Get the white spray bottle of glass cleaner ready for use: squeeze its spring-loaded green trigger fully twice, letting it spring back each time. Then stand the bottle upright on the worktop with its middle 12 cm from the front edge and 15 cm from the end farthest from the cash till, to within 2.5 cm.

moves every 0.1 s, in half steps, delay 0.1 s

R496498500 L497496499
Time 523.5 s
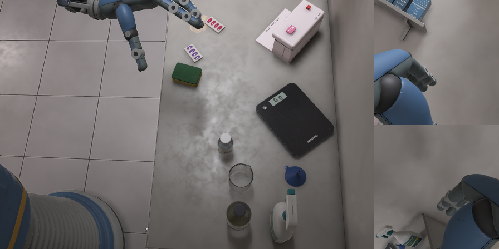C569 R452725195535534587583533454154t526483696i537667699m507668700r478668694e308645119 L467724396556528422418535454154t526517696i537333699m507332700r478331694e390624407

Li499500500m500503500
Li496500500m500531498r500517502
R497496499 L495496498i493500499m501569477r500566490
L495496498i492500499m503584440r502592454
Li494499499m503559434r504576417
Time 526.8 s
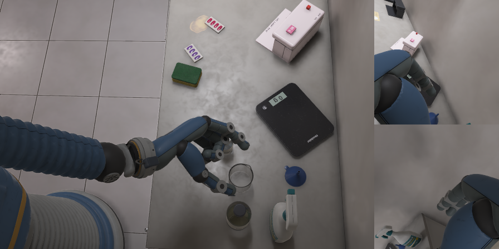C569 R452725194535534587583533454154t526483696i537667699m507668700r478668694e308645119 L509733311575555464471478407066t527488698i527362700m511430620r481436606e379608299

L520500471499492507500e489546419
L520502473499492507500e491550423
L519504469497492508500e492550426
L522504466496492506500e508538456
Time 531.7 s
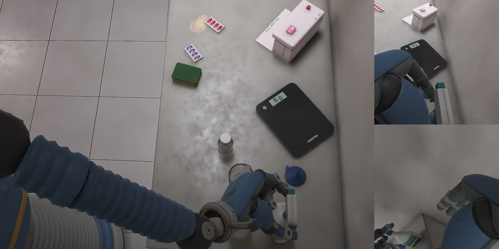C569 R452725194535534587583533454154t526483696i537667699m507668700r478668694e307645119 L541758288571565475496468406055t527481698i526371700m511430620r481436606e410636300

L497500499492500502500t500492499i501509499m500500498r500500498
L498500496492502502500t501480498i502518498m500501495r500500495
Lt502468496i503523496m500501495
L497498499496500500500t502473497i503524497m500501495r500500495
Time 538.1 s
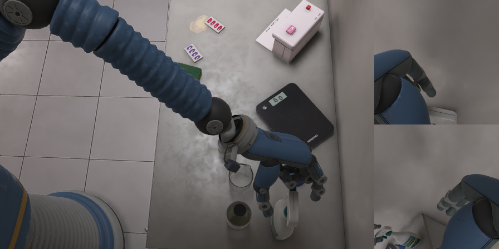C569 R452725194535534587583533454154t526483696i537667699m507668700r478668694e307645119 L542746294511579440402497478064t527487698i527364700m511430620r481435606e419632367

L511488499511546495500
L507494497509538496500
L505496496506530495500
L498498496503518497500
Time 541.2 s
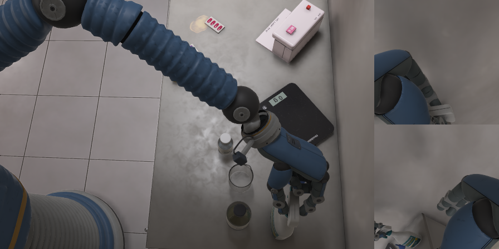C569 R452725195535534587583533454154t526483696i537667699m507668700r478668694e307645119 L544750290496583444400500506008t526450698i529402700m511430620r481435606e425646374

L497490499t503477492i505527490m500501495
L496478500t502475492i504524491m500500495r500500495
L495460503t503474492i504525491m500500495r500500495
L493438510m500500495
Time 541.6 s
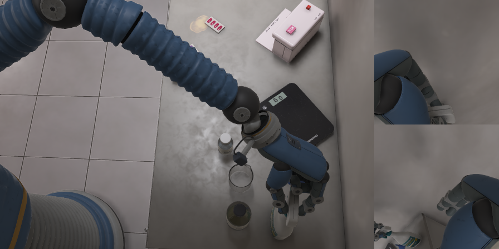C569 R453725195535534587583533454154t526483696i537667699m507668700r478668694e307645119 L544750290496583444400500506005t525449697i529406699m511430613r481435600e425646374

L491416524t505475492m500500495r500499496
L488398541m500500495r500499496
L480392558m500500495r500499496
L474392572m500500495r500499496
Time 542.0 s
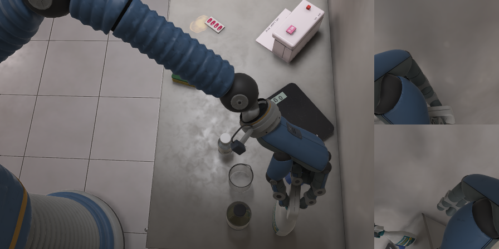C569 R452725195535534587583533454154t526483696i537667699m507668700r478668694e307645119 L543736295497583444400500506005t525449697i529406699m511430606r481434594e419637377

L465400582
L456408591t506475492m500498497r500498498
L444418592501502502500
L429428590
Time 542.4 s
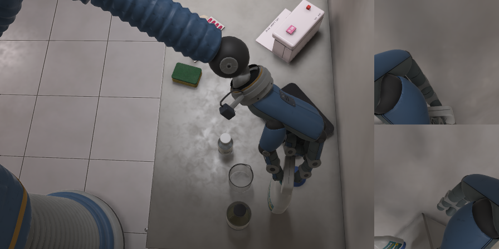C569 R452725195535534587583533454154t526483696i537667699m507668700r478668694e307645119 L537722309498583444400501505006t525449697i529406699m511428602r481432591e409629387

L411440579
L396454566
L382472546
L373490526
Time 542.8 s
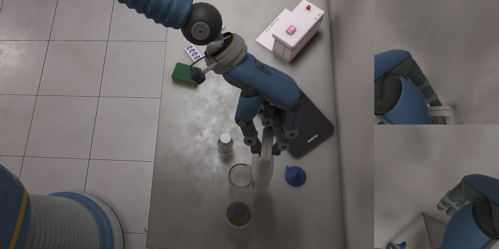C569 R452725195535534587583533454154t526483696i537667699m507668700r478668694e307645119 L522714321498583444400502505006t525449697i529406699m511428601r481432591e394621399

L369510503
L370524485
L376536471
L383546462
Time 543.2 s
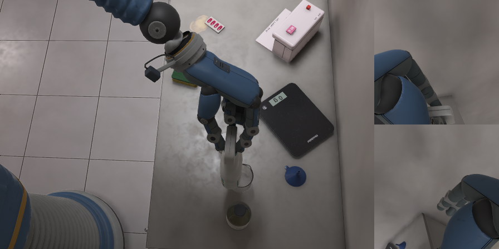C569 R452725195535534587583533454154t526483696i537667699m507668700r478668694e308645119 L501718321499583444400502505006t525449697i529406699m511428601r481432591e381615405

L389556456
L394564452
L399572454
L408576454t507475493r500499499
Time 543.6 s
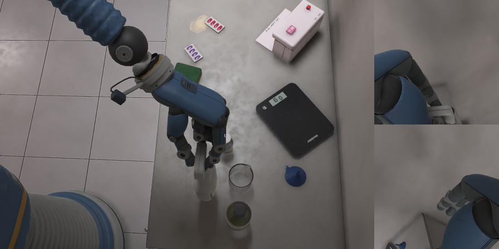C569 R452725195535534587583533454154t526483696i537667699m507668700r478668694e308645119 L486727314498583444400501505006t525449697i529406699m511428601r481432591e378613406

L423572463
L440564470
L461548483
L478530490
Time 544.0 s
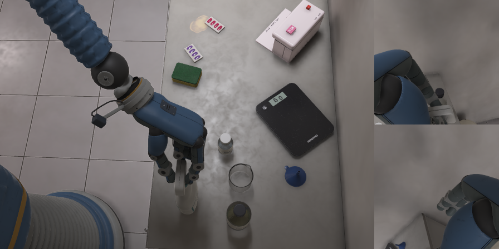C569 R452725195535534587583533454154t526483696i537667699m507668700r478668694e308645119 L473741308497583444400501506006t527449698i529406700m511428601r481431590e382616406

L489514496
hold
hold
hold
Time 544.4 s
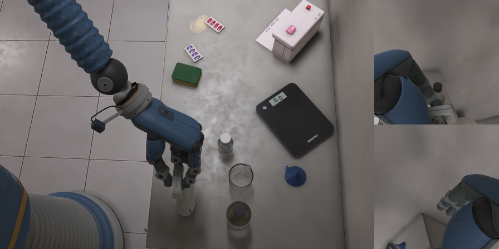C569 R452725195535534587583533454154t526483696i537667699m507668700r478668694e308645119 L472744308496583444400500506006t526449698i529406700m511428601r481431590e384618407

L494498501
L494504501
L492514502
L492520502
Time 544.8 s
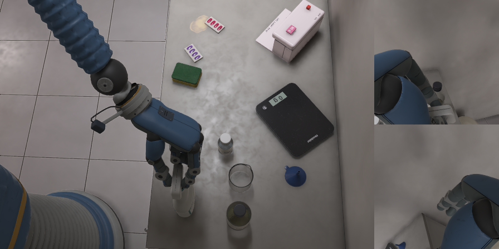C569 R452725195535534587583533454154t526483696i537667699m507668700r478668694e308645119 L472745308496583444400500507006t526449698i529406700m511428601r481431590e384618407

L492518502
L494514501
L496506500
L496502500
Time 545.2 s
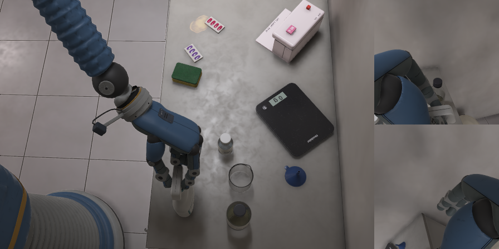C569 R452725195535534587583533454154t526483696i537667699m507668700r478668694e308645119 L472749308496583444400500507006t526449698i529406700m511428601r481431590e387621408

hold
hold
hold
hold
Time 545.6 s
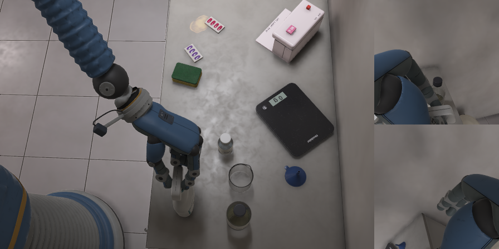C569 R452725195535534587583533454154t526483696i537667699m507668700r478668694e308645119 L471750308496583444400500507006t526449698i529406700m511428601r481431590e387622409

hold
Le513512499
hold
Le510518508
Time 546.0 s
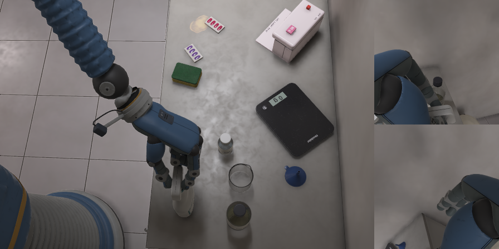C569 R452725195535534587583533454154t526483696i537667699m507668700r478668694e308645119 L471750308496583444400500506006t526449698i529406700m511428601r481431590e387623409

hold
Le510520511
hold
Le511520510
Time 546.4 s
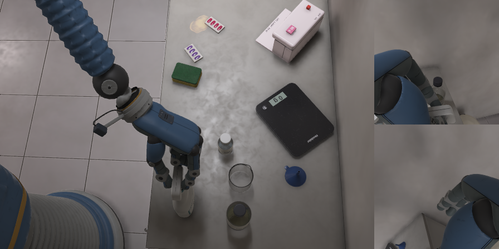C569 R452725195535534587583533454154t526483696i537667699m507668700r478668694e308645119 L472750308496583444400500506006t526449698i529406700m511428601r481431590e387625412

hold
Le510520508
hold
Le510520508
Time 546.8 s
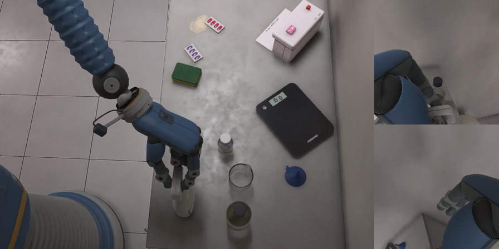C569 R452725195535534587583533454154t526483696i537667699m507668700r478668694e308645119 L472750308496583444400500507006t526449698i529406700m511428601r481431590e387627415

L496492502
Le510520508
hold
Le510524508
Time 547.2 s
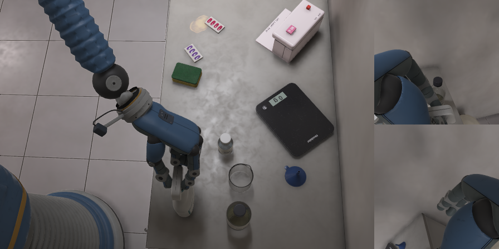C569 R452725195535534587583533454154t526483696i537667699m507668700r478668694e308645119 L472750308496583444400500507006t526449698i529406700m511428601r481431590e387629417

hold
Le510524508
Le510524508
Le510526513
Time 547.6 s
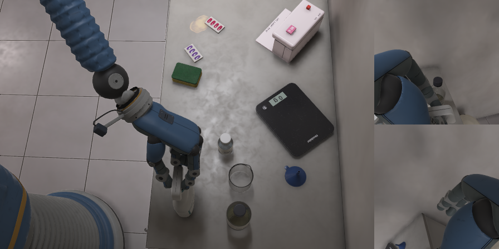C569 R452725195535534587583533454154t526483696i537667699m507668700r478668694e308645119 L472750308496583444400500507006t526449698i529406700m511428601r481431590e386633421

Le511526510
Le511526510
Le510528508
Le510528511
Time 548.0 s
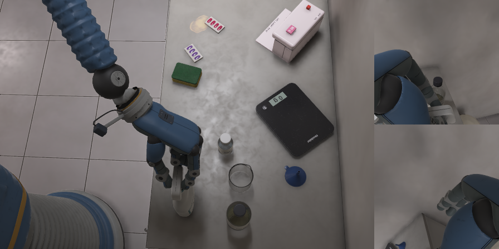C569 R452725195535534587583533454154t526483696i537667699m507668700r478668694e308645119 L472750308496583444400500507006t526449698i529406700m511428601r481431590e386638424

Le510532511
Le510534513
Le510536513
Le509540515
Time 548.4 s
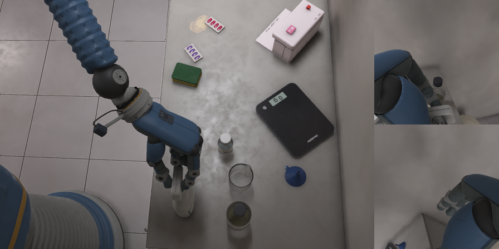C569 R452725195535534587583533454154t526483696i537667699m507668700r478668694e308645119 L472750308496583444400500506006t526449698i529406700m511428601r481431590e386642428

Le509542515
Le509546515
Le509546515
L496492500e508550518
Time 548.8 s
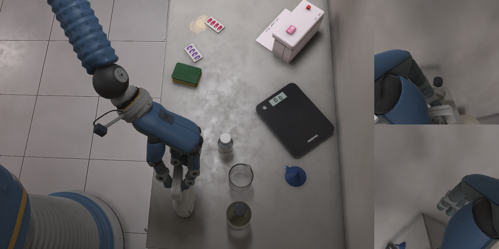C569 R452725195535534587583533454154t526483696i537667699m507668700r478668694e308645119 L472750308496583444400500506006t526449698i529406700m511428601r481431590e386652433

Le509552515
Le509556515
Le509554514
Lt506476492i504524491e507554515
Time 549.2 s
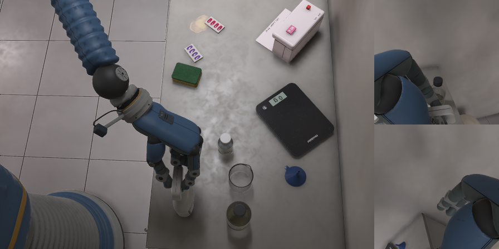C569 R452725195535534587583533454154t526483696i537667699m507668700r478668694e308645119 L472750308496583444400500506006t526449698i529406700m511428601r481431590e385659437

L496492500e508554512
Le507548510
Le508548507
Le507540506
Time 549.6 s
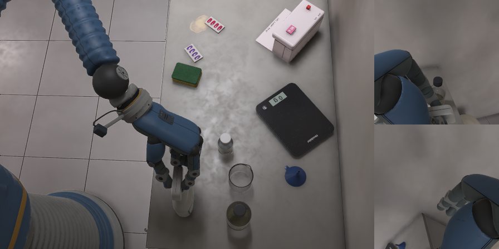C569 R452725195535534587583533454154t526483696i537667699m507668700r478668694e308645119 L472750308496583444400500506006t527449697i529406700m511428601r481431590e385672441

Le508538503
Le507526501
Le508522498
Le508520498
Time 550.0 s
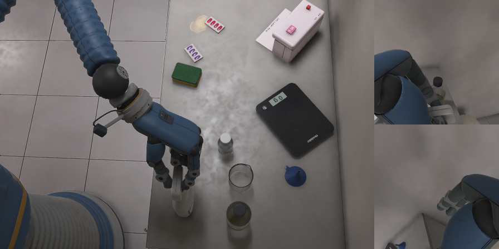C569 R452725195535534587583533454154t526483696i537667699m507668700r478668694e308645119 L472750308497583444400500506006t527449697i529406700m511428601r481431590e385679443

Le508520498
Le509514496
Le509512496
Le509514496
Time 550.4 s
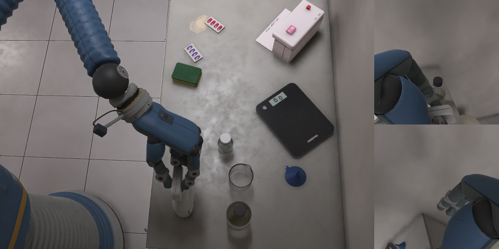C569 R452725195535534587583533454154t526483696i537667699m507668700r478668694e308645119 L472750308496583444400500506006t527449697i529406700m511428601r481431590e385683443

hold
L496496500t506478493i504523492e509508496
Lt503490498i502510497e509504496
L496496500500498500500t500501500i500499500
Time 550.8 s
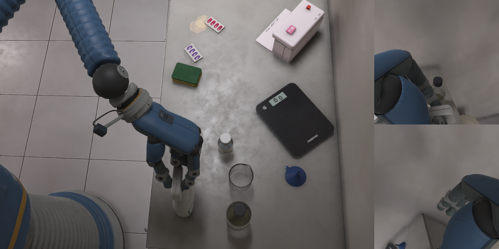C569 R452725195535534587583533454154t526483696i537667699m507668700r478668694e308645119 L472750308497583444400500507007t527449698i530406700m511428601r481431590e385687444

Lt500502500i500498500
L497496499500500500500t500502500i499497500
L496492502t500503500i499497500
L497484508t500509500i498489500m500500503r500502505
